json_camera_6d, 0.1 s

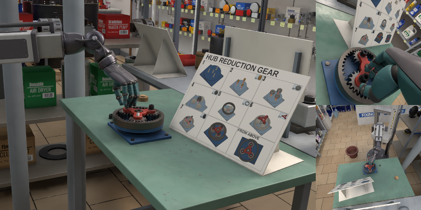R -106 -10 1301, 0 96 29, 92 12 -37, 25, tips 15 28 122, 21 72 123, 4 66 122, -12 60 120, -28 64 108. Base. Camera 480, 5 -95 -30
{"arm": {"position": [-0.106, -0.010, 1.301], "rotation": [0.388, -0.270, 0.881, 0.922, 0.117, -0.370], "gripper": 0.025, "thumb": [0.015, 0.028, 0.122], "index": [0.021, 0.072, 0.123], "middle": [0.004, 0.066, 0.122], "ring": [-0.012, 0.060, 0.120], "little": [-0.028, 0.064, 0.108]}, "base": [0.000, 0.000, 0.000]}

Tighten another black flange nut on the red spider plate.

{"arm": {"position": [-0.106, -0.010, 1.301], "rotation": [0.388, -0.270, 0.881, 0.922, 0.117, -0.370], "gripper": 0.026, "thumb": [0.015, 0.028, 0.122], "index": [0.021, 0.071, 0.123], "middle": [0.004, 0.068, 0.123], "ring": [-0.012, 0.067, 0.119], "little": [-0.027, 0.069, 0.108]}, "base": [0.000, 0.000, 0.000]}
